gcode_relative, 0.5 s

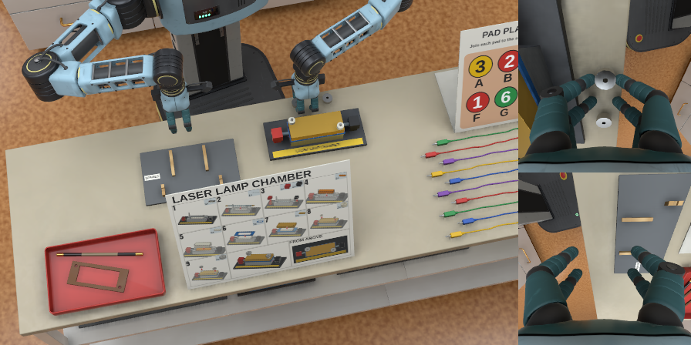R 350 -200 937, 0 0 -100, 98 -21 0, 70, tips 19 -43 131, 19 43 131, -19 43 131, -19 -43 131. L 376 133 815, 0 0 -100, -98 20 0, 24, tips 19 21 130, 19 -20 130, -19 -19 130, -19 20 130. Base. Camera 1239 -310 2625, -36 13 -92, 36 93 -1

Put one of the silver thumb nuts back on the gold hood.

T2 G91 G1 X0.0 Y0.2 Z1.2 A0.0 B0.0 C0.0 S6.4
T2 M100 (thumb) 0.0 -10.1 -3.2
T2 M100 (index) 0.0 13.8 -5.5
T2 M100 (middle) 0.0 11.4 -5.0
T2 M100 (ring) 0.0 -11.9 -4.0
